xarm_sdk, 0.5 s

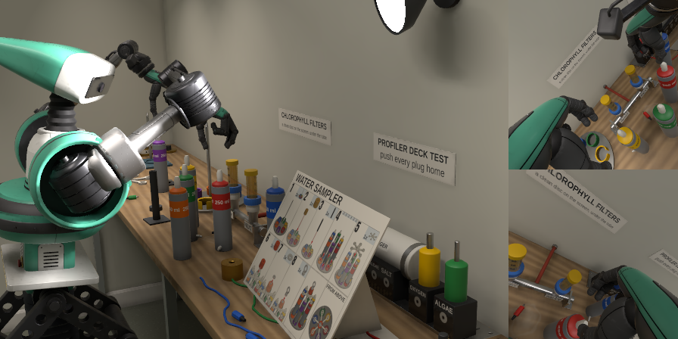R 458 128 293, 0 -1 -100, 97 -26 0, 44, tips 15 17 124, 24 76 125, 6 76 125, -10 40 66, -21 39 59. L 395 356 354, 1 0 -100, -94 34 -1, 62, tips 16 -8 124, 24 -86 126, 6 -86 126, -10 -40 66, -21 -39 60. Base. Camera -124 -1476 623, 38 89 -23, 91 -40 -4
right.set_servo_cartesian([458.2, 128.1, 293.0, 179.9, 0.5, 75.1])
right.set_gripper_position(388)
right.move_thumb(15.2, 17.4, 124.3)
right.move_index(23.7, 76.0, 125.4)
right.move_middle(6.0, 76.3, 125.3)
right.move_ring(-9.8, 40.3, 65.9)
right.move_little(-20.9, 39.5, 59.4)
left.set_servo_cartesian([395.1, 355.6, 354.3, -179.7, 0.0, -109.9])
left.set_gripper_position(552)
left.move_thumb(15.6, -8.3, 124.4)
left.move_index(24.2, -85.6, 125.6)
left.move_middle(6.2, -85.8, 125.6)
left.move_ring(-9.7, -40.4, 65.7)
left.move_little(-21.1, -39.0, 59.7)
base.move(0.0, 0.0, 0.0)

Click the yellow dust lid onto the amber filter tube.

finish()
